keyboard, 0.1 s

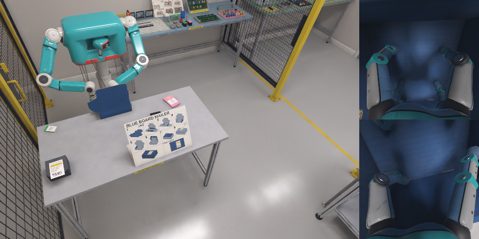R -570 1326 1292, 11 99 -9, -52 -2 -85, 37, tips 0 -33 113, 96 0 109, 0 17 112, -96 0 108. L -425 1320 1330, 0 100 0, 93 0 -37, 100, tips 0 56 123, 57 0 123, 0 -57 123, -57 0 123. Base. Camera 2185, 4 74 68, 100 -5 0

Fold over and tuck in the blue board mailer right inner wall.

R> a1 x16 thumb 0 8 -4 index -2 0 1 middle 0 -8 -8 ring 2 0 2 L> x1
